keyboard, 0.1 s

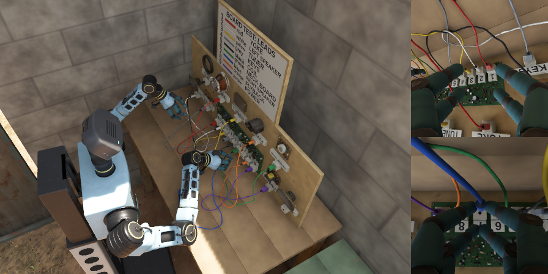R 101 1240 953, 73 56 40, -48 0 88, 8, tips 18 -10 130, 19 14 131, -19 5 132, -19 -6 132. L -117 1144 1178, 62 78 0, 0 0 100, 39, tips 19 28 131, 19 -28 131, -19 -28 131, -19 28 131. Base. Camera 1318, 0 75 66, 100 0 0

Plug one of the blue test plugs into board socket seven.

R> d4 f1 w3 x8
